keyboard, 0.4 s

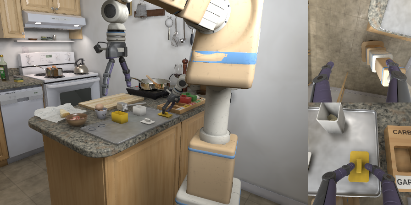R 78 431 1360, -39 87 31, 62 0 78, 24, tips 0 -20 146, 0 20 147. L -120 155 751, 0 100 0, 40 0 92, 126, tips 0 75 146, 0 -74 147. Base. Camera 1376, 0 27 96, 100 -1 0

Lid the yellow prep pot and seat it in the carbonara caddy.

R> f2 x24 thumb 0 6 0 index 0 -5 0
